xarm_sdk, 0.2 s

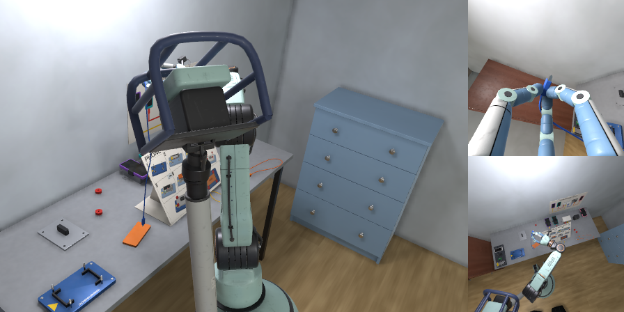R 415 -99 612, 73 67 -8, -11 1 -99, 4, tips 0 -13 146, 5 6 144, -7 6 145. Base. Camera -415 746 1072, 43 -74 -51, -83 -55 11
arm.set_servo_cartesian([415.1, -99.3, 612.4, -94.6, 4.6, -47.9])
arm.set_gripper_position(24)
arm.move_thumb(0.0, -12.9, 145.9)
arm.move_index(5.0, 5.7, 143.6)
arm.move_middle(-7.0, 6.3, 144.8)
base.move(0.0, 0.0, 0.0)

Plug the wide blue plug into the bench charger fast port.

arm.set_servo_cartesian([415.4, -99.8, 611.7, -94.7, 4.6, -47.8])
arm.set_gripper_position(0)
arm.move_thumb(0.0, 0.3, 138.8)
arm.move_index(-5.2, -3.3, 136.5)
arm.move_middle(6.2, -3.8, 135.7)
